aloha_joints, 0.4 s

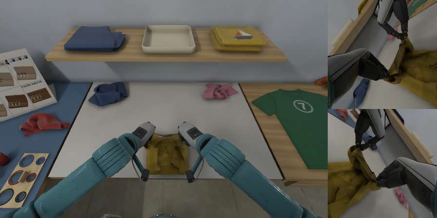R joints 10 25 -43 129 -4 -69 24, 398 -77 144, 30 0 -95, 84 47 27, 0, tips 12 40 126, 23 49 125, 2 53 127. L joints 14 24 -48 126 -5 -70 27, 401 59 139, 29 0 -96, -84 47 -26, 0, tips 13 -37 126, 19 -50 125, 4 -49 125. Torso joints 392. Base. Head 0 50. Camera 119 0 645, 65 0 -76, 0 -100 0
[0.246, 0.412, -0.835, 2.203, -0.095, -1.228, 0.464, 0.00, 0.013, -0.037, 0.126, 0.019, -0.050, 0.125, 0.004, -0.049, 0.125, 0.181, 0.437, -0.756, 2.255, -0.071, -1.208, 0.410, 0.00, 0.012, 0.040, 0.126, 0.023, 0.049, 0.125, 0.002, 0.053, 0.127, 0.392, 0.000, 0.000, 0.000, -0.001, 0.867]

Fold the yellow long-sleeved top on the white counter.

[0.112, 0.437, -0.876, 2.188, -0.267, -1.097, 0.525, 0.00, 0.018, -0.063, 0.116, 0.019, -0.035, 0.120, 0.005, -0.043, 0.122, 0.032, 0.477, -0.797, 2.246, -0.249, -1.058, 0.481, 0.00, 0.017, 0.063, 0.117, 0.020, 0.038, 0.120, 0.004, 0.043, 0.122, 0.392, 0.000, 0.000, 0.000, -0.001, 0.864]
